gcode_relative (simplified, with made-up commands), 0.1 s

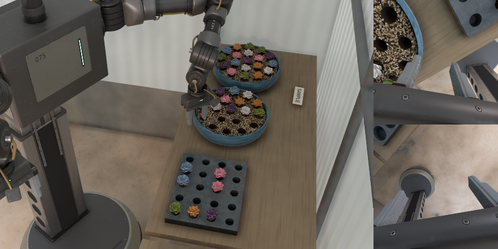R 482 -411 485, 0 0 -100, 0 -100 0, 110. L 369 369 131, 0 0 -100, -35 -94 -1, 52. Base. Camera 1128 -640 1289, -45 57 -69, 77 64 2

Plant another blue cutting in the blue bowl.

T2 G91 G1 X10.8 Y-20.5 Z-2.0
